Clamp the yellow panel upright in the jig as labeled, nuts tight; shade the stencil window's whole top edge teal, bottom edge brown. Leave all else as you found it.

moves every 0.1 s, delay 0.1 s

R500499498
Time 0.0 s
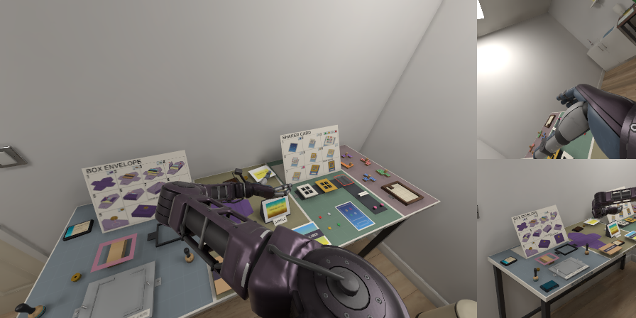C537 R539614363576494564564501424081t513490603i518589604m503590605r489590602l476588586e465579308 E456537

R500496499
R500490499e500491500
R500482499e501483500
R500479498e501479501
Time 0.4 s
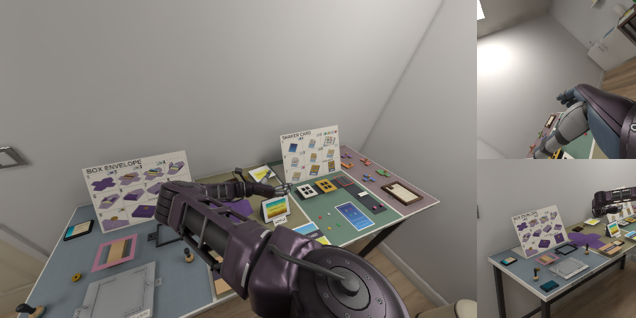C537 R539613363576494564564501424081t513490603i518589604m503590605r489590602l476588586e465579307 E456537

R500484498e501484501
R500492498
hold
hold
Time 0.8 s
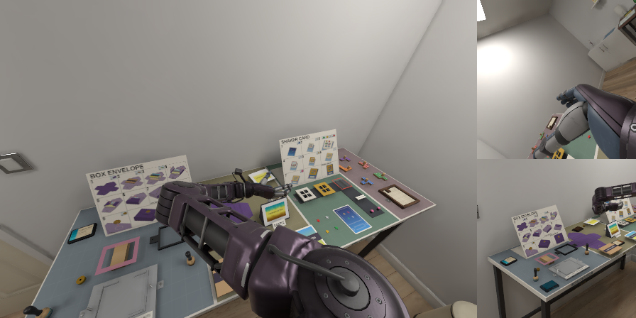C537 R539614363576494564564501424081t513490603i518589604m503590605r489590602l476588586e465579308 E456537

hold
hold
B500501500
B502505498
B505513494
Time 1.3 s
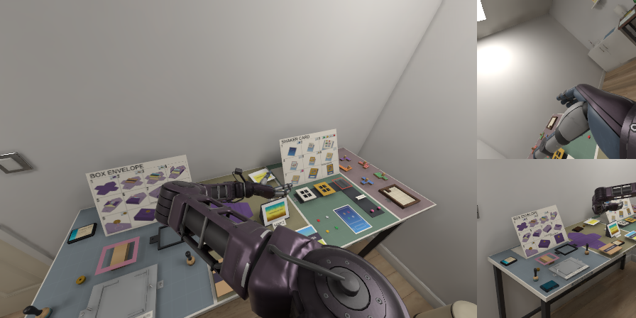C537 R539614363576494564564501424081t513490603i518589604m503590605r489590602l476588586e465578308 E456537

B508523489
B511533485
B515542481
B518549477
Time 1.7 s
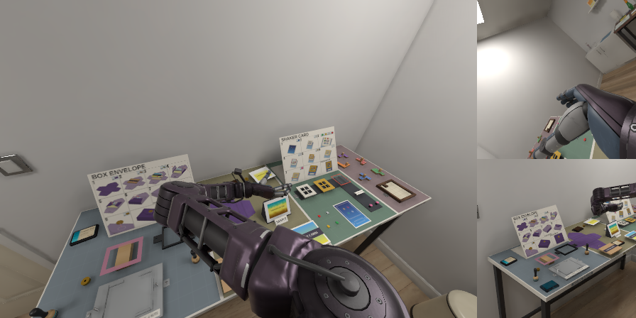C537 R538614362576494564565501424081t513490603i518589604m503590605r489590602l476588586e465578307 E456537

B520555474
B522561472
B524565470
B525567469
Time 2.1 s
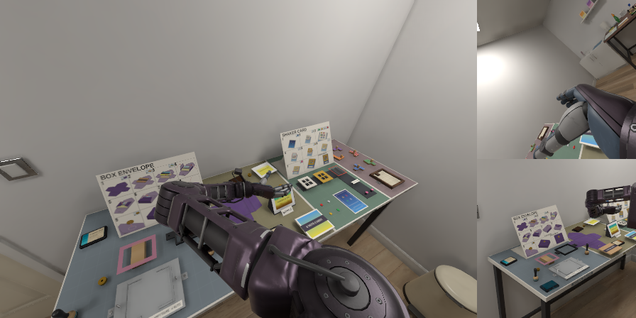C537 R538614363576494564564501424081t513490603i518589604m503590605r489590602l476588586e467578308 E456537

B526569468
B526569468
B525567469
B523564471
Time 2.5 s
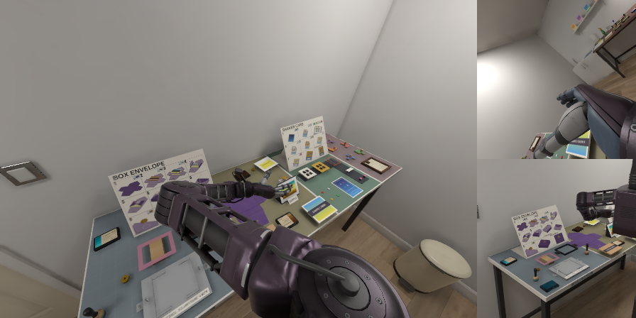C536 R539614363576494564564501424081t513490603i518589604m503590605r489590602l476588586e468578309 E456537

B522560472
B521555474
B518548477
B515541481
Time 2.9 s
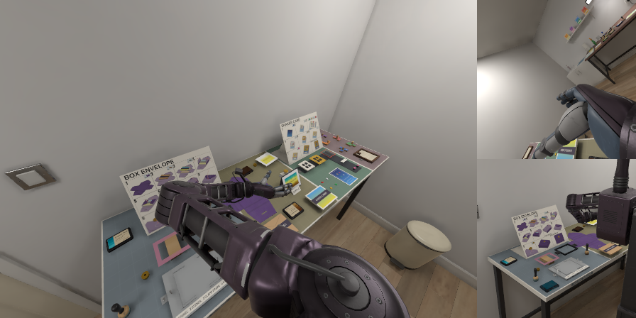C536 R539614363576494564564501424081t513490603i518589604m503590605r489590602l476588586e468578309 E456537

B512534485
B508525489
B505514493
hold
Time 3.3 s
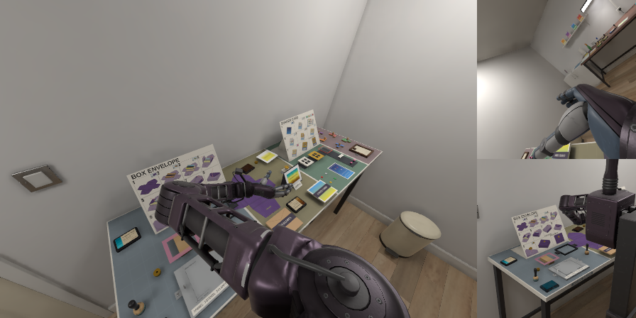C536 R539614363576494564564501424081t513490603i518589604m503590605r489590602l476588586e467578308 E456537

hold
hold
hold
hold
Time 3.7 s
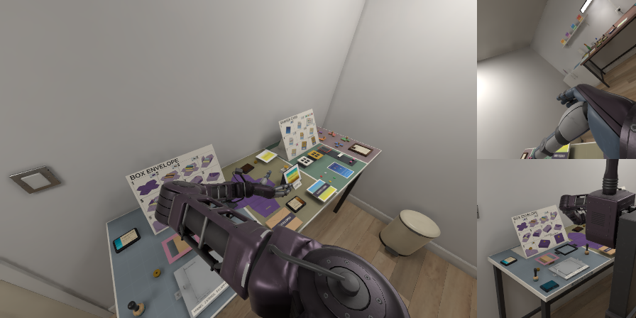C537 R539614363576494564564501424081t513490603i518589604m503590605r489590602l476588586e465578307 E456537

hold
R500499498
R505499499501500499500
R511498498503500498500
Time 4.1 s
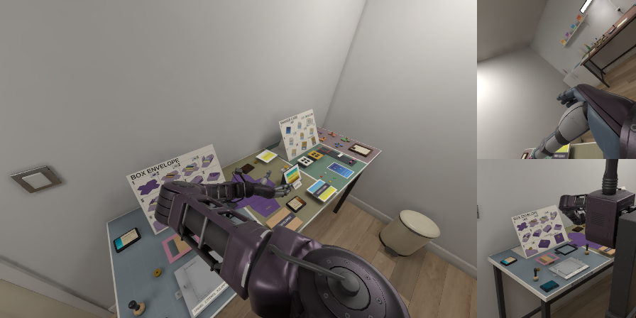C537 R539614363576494564565501424081t513490603i518589604m503590605r489590602l476588586e465578308 E456537

R517496496505500496500
R522494495507500494500e506518500
R527492494509500492500e509524500
R532489494511499491500e511527499
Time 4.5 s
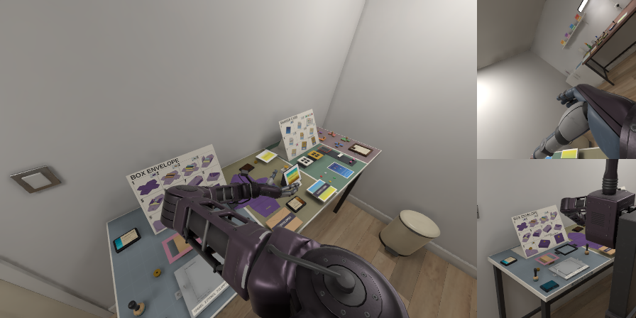C537 R546612362576485564565502424081t513490603i518589604m503590605r489590602l476588586e467582308 E456537

R536484493512497489500e513530498
R537478493514495488500e516534496
R536473493516493486500e519537494
R533467494518491485500e523540492
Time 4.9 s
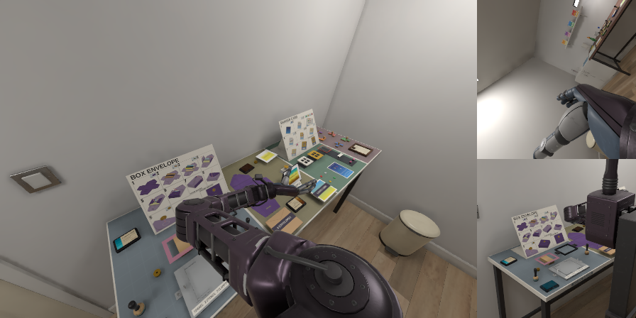C537 R560605360569463562569505427081t513490603i518589604m503590605r489590602l476588586e472594307 E456537

R528462496518487484500e526542490
R521457498518483483500e530543487
R512454500518478482500e534543483
R500452503517473483500e538543479
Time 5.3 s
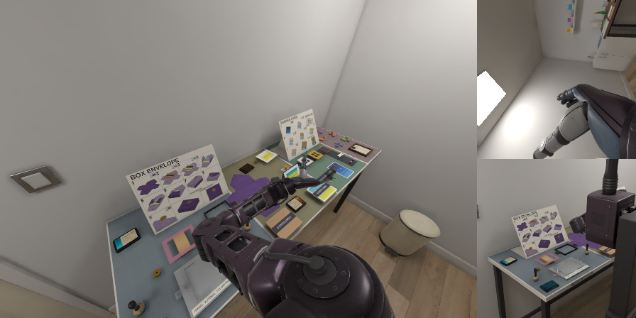C537 R569588359546435560582505443081t513490603i518589604m503590605r489590602l476588586e481610303 E456537

R487453506515468483500e542541475
R472457508512463484500e546539471
R458465510508459486500e549535467
R443476510503454488500
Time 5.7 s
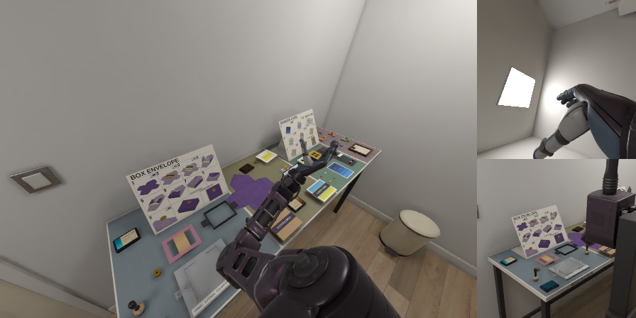C537 R561570362502418557599492485081t513490603i518589604m503590605r489590602l476588586e497626294 E456537

R431490509498451490500
R420506504492448492500
R413523497485447495500
R408539487478447495500
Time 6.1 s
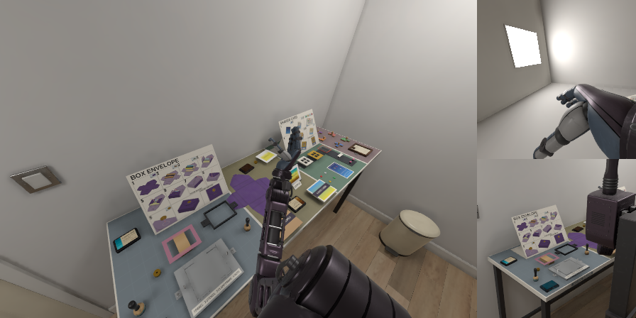C537 R532568366457422546585482549081t513490603i518589604m503590605r489590602l476588586e517636279 E456537

R400549475473450490500
R396551462475457480500
R397549451482465470500
R405551444491472461500e552484509
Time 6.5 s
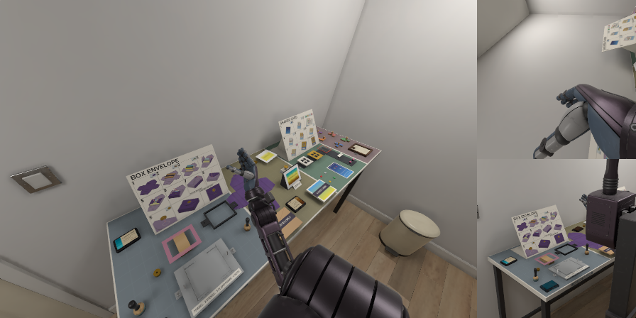C536 R492587355422445530537498593081t513490603i518589604m503590605r489590602l476588586e539637265 E456537

R416556442499478455500e543484519
R431559444507483452500
R445560448514487452500
R458559451520488452500
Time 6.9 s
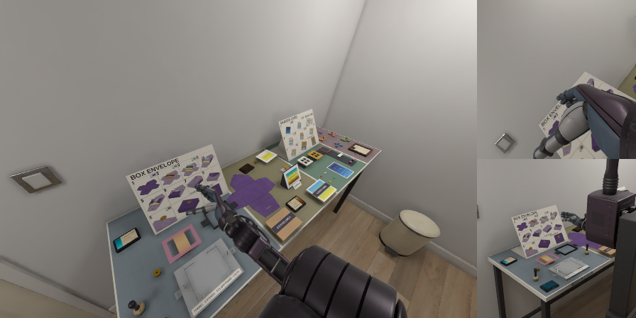C536 R460611332400500505505488599081t513490603i518589604m503590605r489590602l476588586e554632268 E456537

R472556454523489455500e510490528
R486551458524489458500e510489529
R497547463524489462500e509489526
R505542468523489466500e507490522
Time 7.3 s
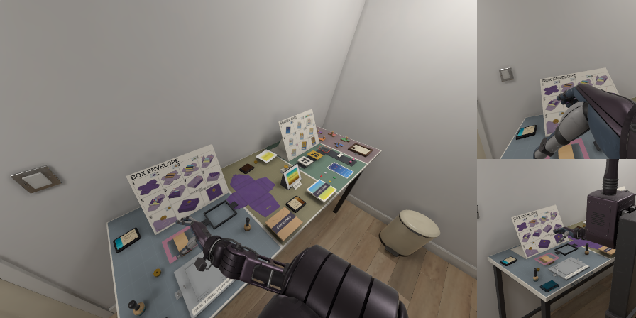C536 R451634314417555500477465591081t513490603i518589604m503590605r489590602l476588586e558629277 E456537

R510537472521490469500e506490519
R514531476520491472500e506491517
R516526481518492476500e505491515
R517522484516493480500e505492513
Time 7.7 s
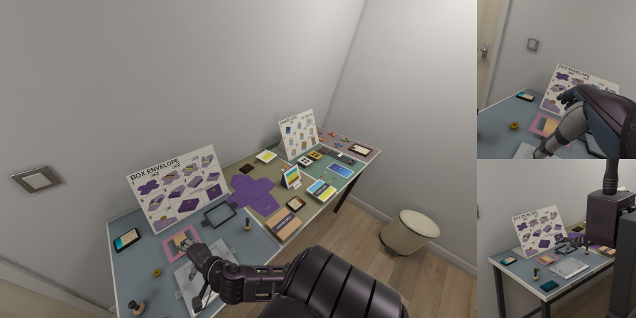C536 R457649303445583512450456574081t513490603i518589604m503590605r489590602l476588586e560626284 E456537

R516517488514493483500e504493511
R514513491511494486500e504495508
R511510493509496489500e503496506
R508507494506497492500e502496505
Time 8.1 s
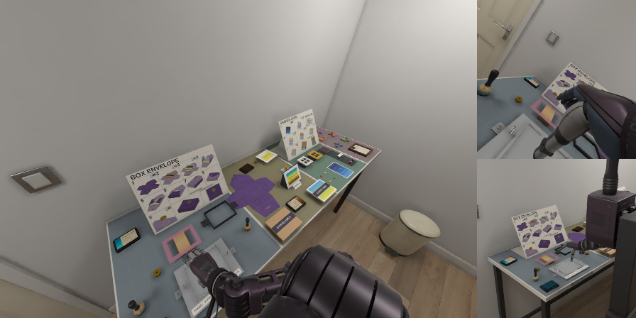C536 R464656299462590523434457562081t513490603i518589604m503590605r489590602l476588586e562623287 E456537

R504504496504498495500e501497503
hold
R500500500
hold
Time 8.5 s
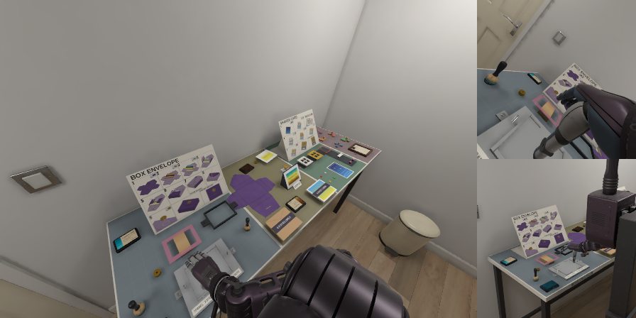C536 R466658298467591527430458558081t513490603i518589604m503590605r489590602l476588586e562622289 E456537

hold
R499500499
hold
hold
R498500499
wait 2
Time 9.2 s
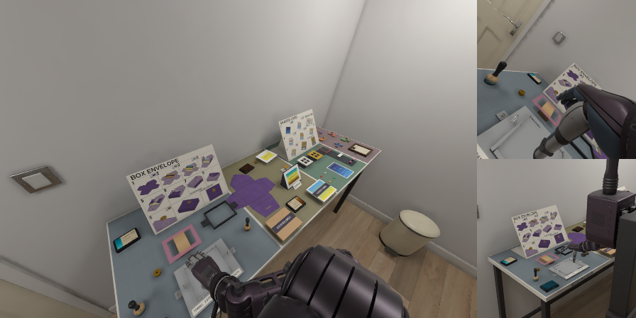C536 R466658298467591527431458558081t513490603i518589604m503590605r489590602l476588586e563622289 E456537

hold
E504505
E519525
E539553
E555575
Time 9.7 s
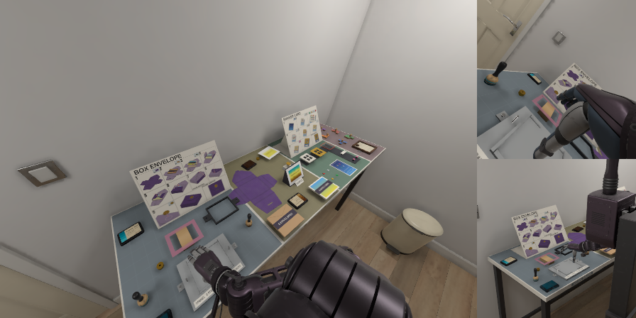C539 R468657299468591528433458560081t513490603i518589604m503590605r489590602l476588586e564622287 E458539

E557577
E542556
hold
hold
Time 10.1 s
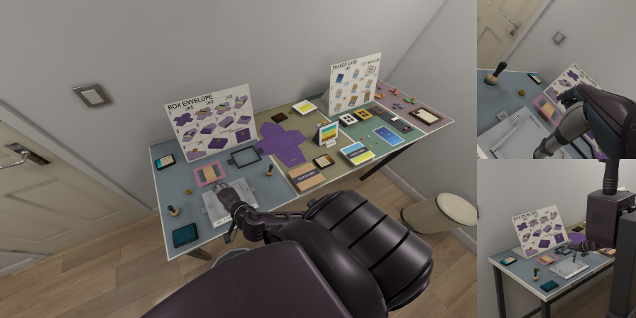C555 R483651306474591534446458573081t513490603i518589604m503590605r489590602l476588586e575616274 E470556

hold
hold
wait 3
B498496503
B496489510
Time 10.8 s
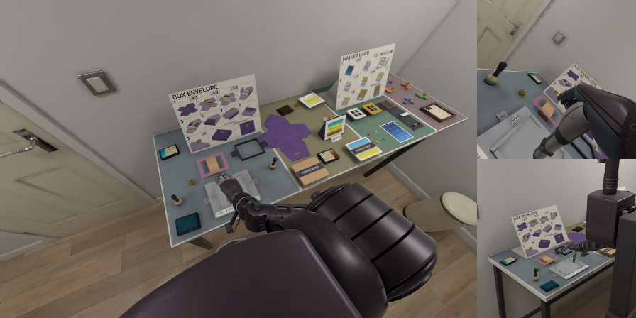C557 R485651307475591534448458574081t513490603i518589604m503590605r489590602l476588586e576616273 E471557

B492480519
B489471526
B485463533
B483456540
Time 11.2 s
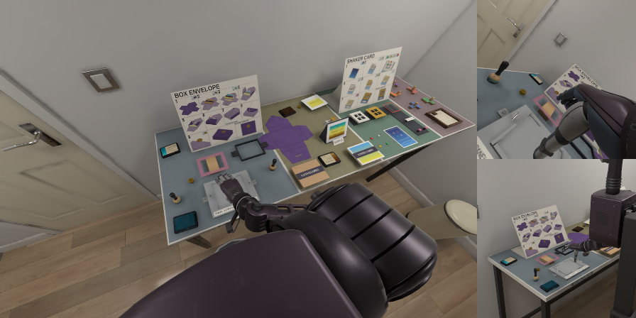C557 R485651307475591534448458574081t513490603i518589604m503590605r489590602l476588586e577615273 E472557

B481449547
B480445551
B478440555
B477438557
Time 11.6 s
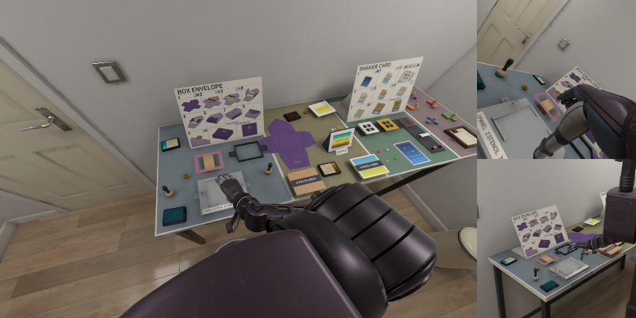C557 R485651307475591534448458574081t513490603i518589604m503590605r489590602l476588586e576616273 E472557

B477436558
B477435559
B477436558
B477438556
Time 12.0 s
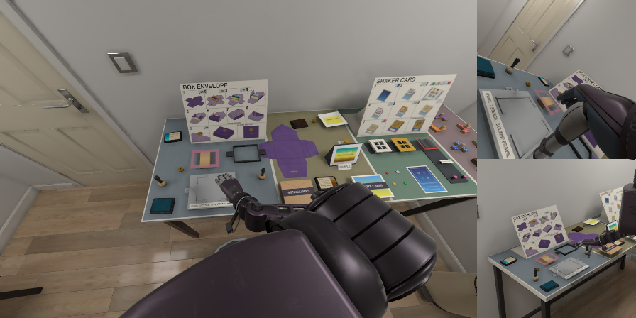C557 R485651307475591534448458574081t513490603i518589604m503590605r489590602l476588586e576616273 E471557

B479443553
B481447549
B482453543
B484460537
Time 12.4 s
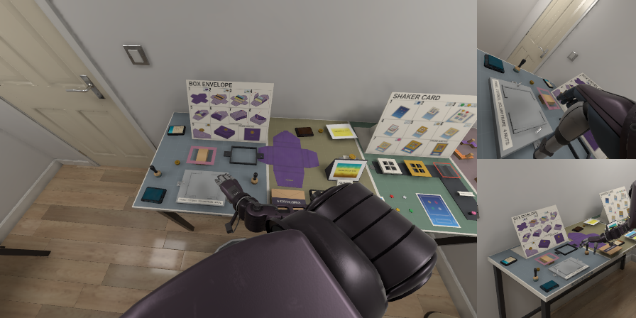C557 R484651307475591534448457574081t513490603i518589604m503590605r489590602l476588586e575616273 E471557

B487468530
B491475523
B494484515
B497493507
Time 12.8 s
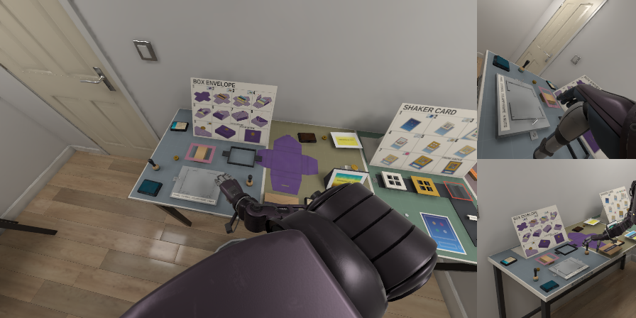C557 R484651307475591534448458574081t513490603i518589604m503590605r489590602l476588586e574616273 E471557

hold
hold
hold
hold
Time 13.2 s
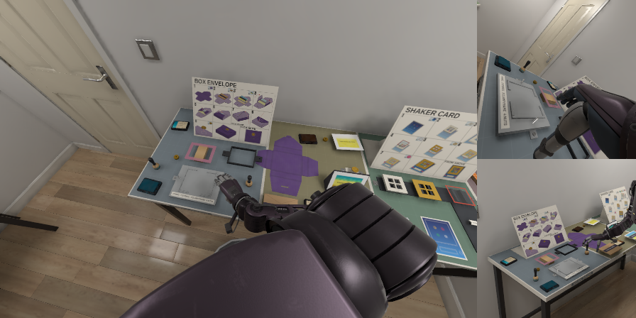C557 R484651307475591534448458574081t513490603i518589604m503590605r489590602l476588586e575616273 E471557

hold
hold
hold
hold
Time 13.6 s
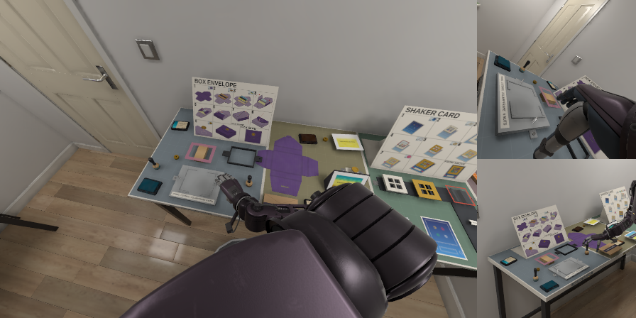C557 R484651307475591534448458574081t513490603i518589604m503590605r489590602l476588586e575616273 E471557

R519498509501505500500t500510501i500490501m500489500r500489500l500492504
R539496519502509499500t500512501i500488501m500488500r500488500l500491504
R552494525503512499500t500512501i500487501m500488500r500489500l500492504
R552494526503512499500t500511500i500489500m500488500r500489500l501493503e530467506
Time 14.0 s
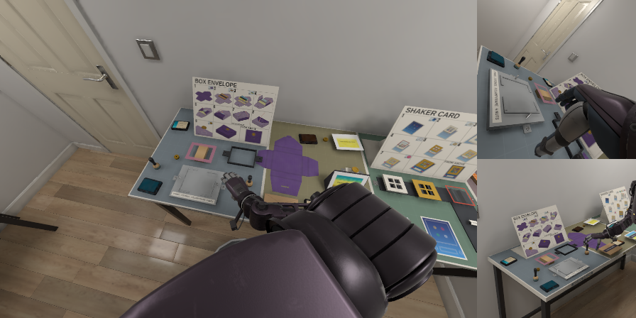C557 R492650310477590537452457577071t513497605i518580606m503581605r490581602l476582589e581612273 E472557

R550494525503513499500t500512500i500489500m500488500r500488500l501483502e527466508
R550494526503513499500t500511500i500490500m500488500r500488500l500490501
R549494525503513499500t500511500i500489500m500488500r500488500l500489500
R550494525503513498500t500510500i500488500m500488500r500488500l500491499
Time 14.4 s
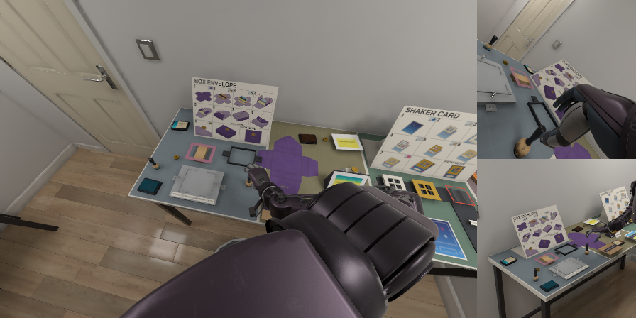C557 R512648321485589543465454582044t513511605i518567606m503567605r490568602l477566592e592598275 E471557

R551494525503513498500t500509500i500494500m500495500r500495500l500493500e517462514
R551495526503513499500t500503500i500494500m500495500r500494500l500495500
R550495526503512499500t500504500m500497500l500497500
R551495526502513498500t500502499i500497499m500499499
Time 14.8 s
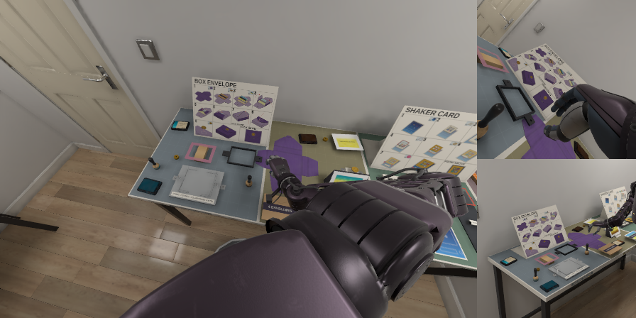C557 R533645331493587548479452585024t513521605i518557606m503558605r490558602l477559592e598584280 E471557

R551494525502513498500t500508498i500495498m500498499
R551494525503514499500t500502500i500500499m500499500
R551494525503515498500i500501501
R550495526503516498500i500502501
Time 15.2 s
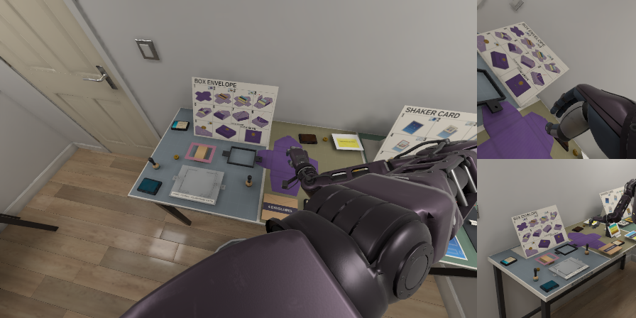C557 R553643341503586551493449586015t513526604i518552604m503555605r490555602l477557592e600569288 E471557

R550495526504517498500
R550496525504518498500
R549496523504519498500
R547496522504520498500
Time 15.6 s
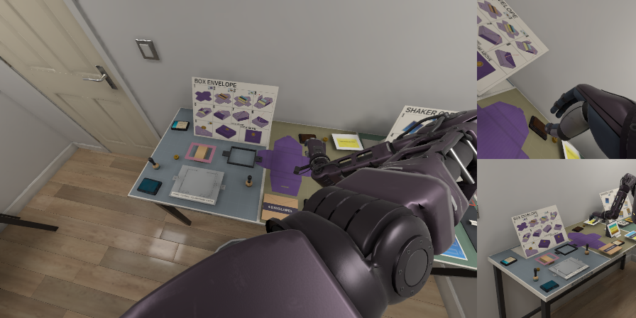C557 R574641351515583554510445583018t513524605i518554605m503554605r490555602l477557592e597560295 E471557

R544496521504521498500
R540497519504521498500
R536497518504521498500
R534498517504521498500
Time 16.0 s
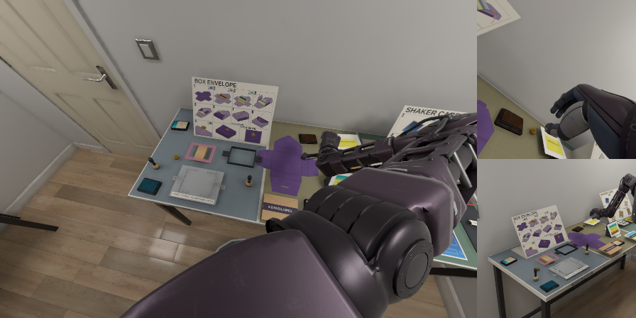C557 R591639360531580552530440574018t513524605i518554605m503554605r490555602l477557592e598563294 E471557

R531499516504520498500
R529499515505520498500
R527499514505520498500
R527499515504521498500
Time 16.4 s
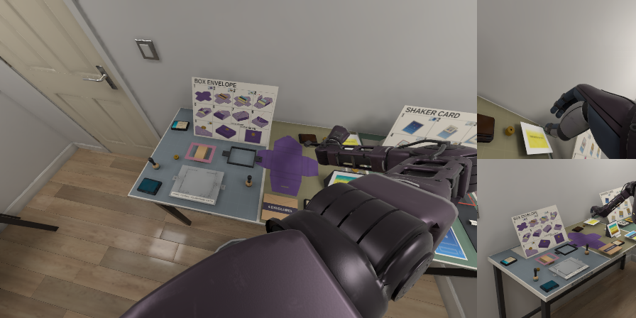C557 R605639366546576546547435560018t513524605i518554605m503554605r490555602l477557592e598576287 E471557

R527499516504520498500
R526498515504520498500
R527498515505520498500
R525498514504519498500
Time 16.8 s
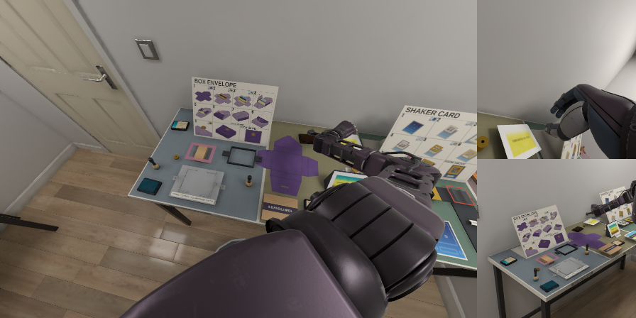C557 R617638372559573535560432541018t513524605i518554605m503554605r490555602l477557592e591589289 E471557

R516499509503512499500
hold
hold
hold
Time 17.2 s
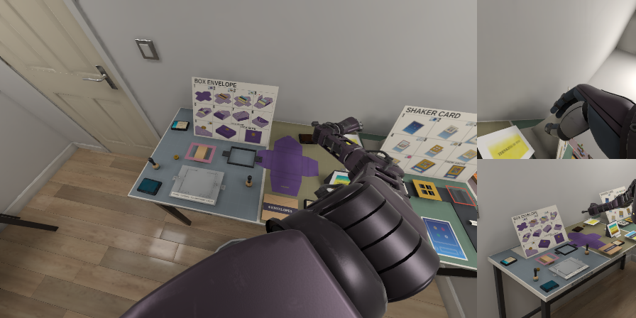C557 R624638376565571527566430527018t513524605i518554605m503554605r490555602l477557592e583595295 E471557

hold
R499499500
R499498500
hold
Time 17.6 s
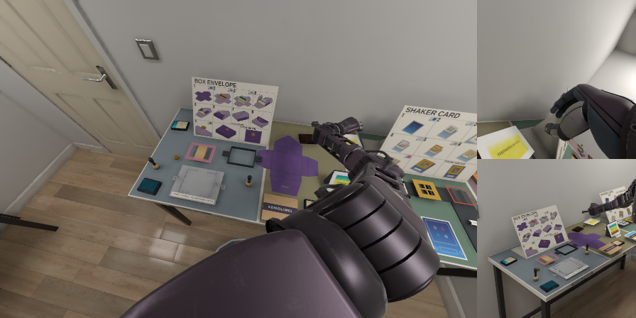C557 R624638376565571527565429527018t513524605i518554605m503554605r490555602l477557592e583595295 E471557

hold
hold
hold
R499503499e500502502
R499510499e500509502
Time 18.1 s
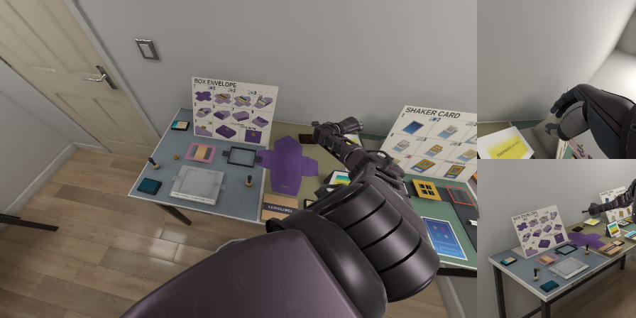C557 R624638376565571527565429527018t513524605i518554605m503554605r490555602l477557592e583595295 E471557

R499518499e499518502
R499525500e497525502
R499528500e496527502
R499526499e497526501
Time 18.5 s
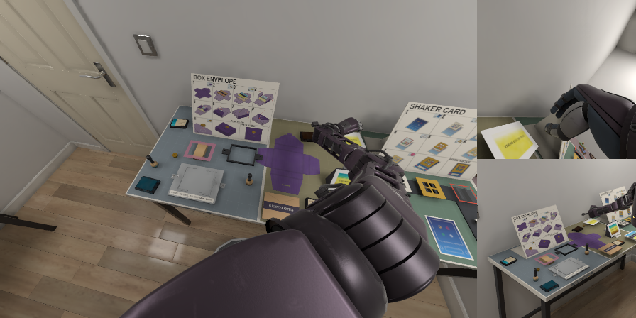C557 R624639376565571527565429527018t513524605i518554605m503554605r490555602l477557592e583595296 E471557

R499522499e499523500
R499520499e500522500
R499521499e500522501
R499521499e500523501
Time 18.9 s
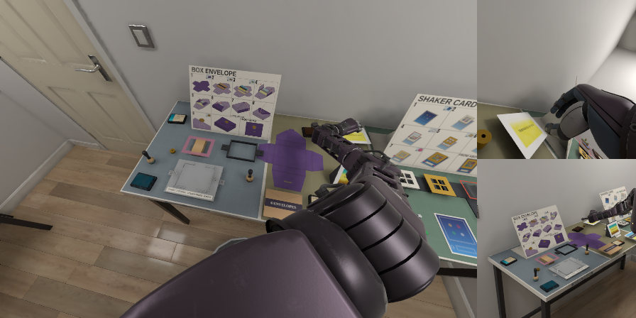C557 R624640376565571527565429527018t513524605i518554605m503554605r490555602l477557592e583595296 E471557

R499521499e500523501
R499521500e500523500
R499518499e502521500
R499511499e503515500
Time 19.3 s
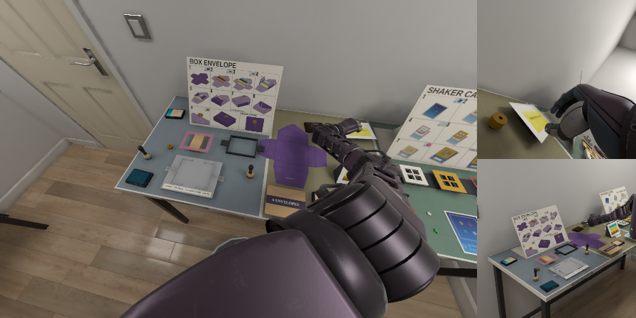C557 R624639376565571527565429527018t513524605i518554605m503554605r490555602l477557592e583595296 E471557

hold
hold
hold
hold
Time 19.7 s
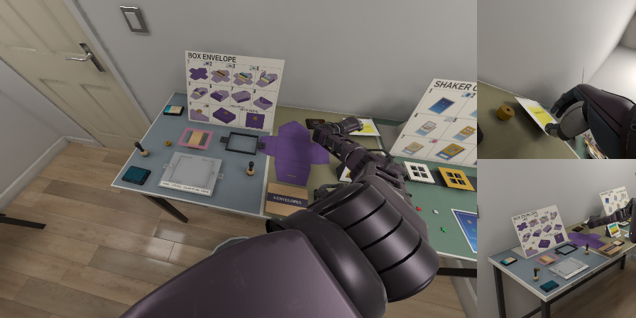C557 R624637376565571527565429527018t513524605i518554605m503554605r490555602l477557592e584594295 E471557

hold
R502507501
R505513502
R507516503
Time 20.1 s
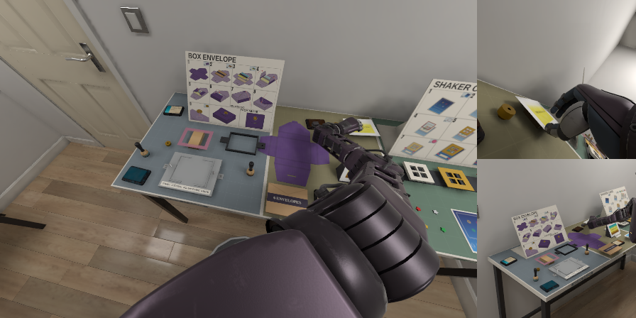C557 R625639376565571527566429527018t513524605i518554605m503554605r490555602l477557592e583595296 E471557

R507514503
R507510503
R507505502
R507501502
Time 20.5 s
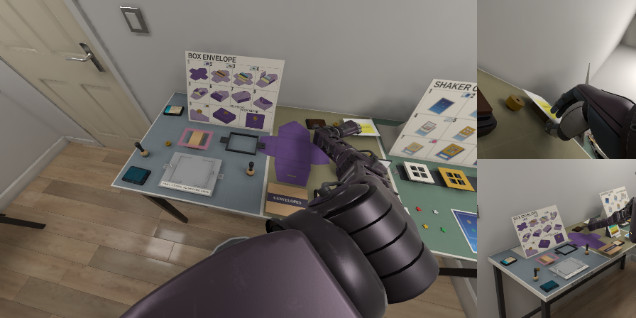C557 R628644378565571527565429527018t513524605i518554605m503554605r490555602l477557592e578598299 E471557

R507500502
hold
R501500500
hold
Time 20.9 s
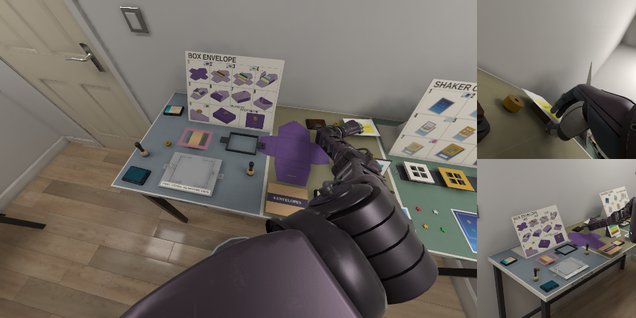C557 R630645378565571527565429527018t513524605i518554605m503554605r490555602l477557592e576598301 E471557

R499499499
hold
R499497499
R499495499
R499494499t500506500i500495500m500495500r500494500l500495500
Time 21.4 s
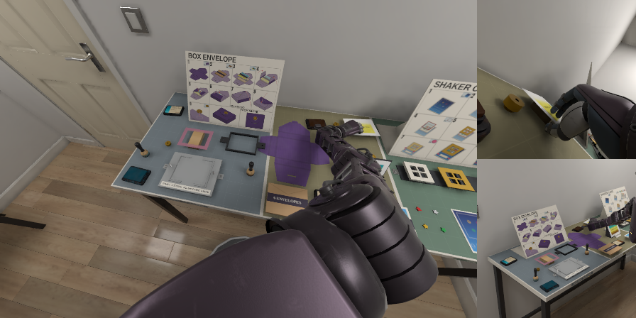C557 R630645379565571527565429527018t513524605i518554605m503554605r490555602l477557592e576598301 E471557

R500494499
R500495499i500495500m500495500r500494500l500495500
R499495499t500505500i500495500m500495500r500494500l500495500
R499494499t500505500i500495500m500495500r500494500l500495500
